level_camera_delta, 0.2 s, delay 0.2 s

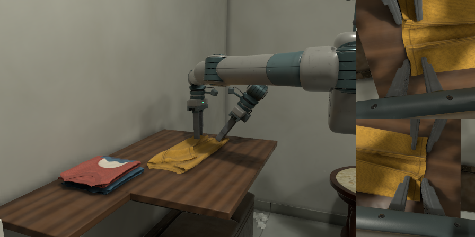R 180 384 1418, -54 82 20, 41 5 91, 27. L 87 388 1464, 2 100 -7, -43 -5 -90, 27. Base. Camera 403, 0 21 98, 100 1 0

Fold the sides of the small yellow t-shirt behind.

R497503492500500500486 L496503492501500499487 B500500500
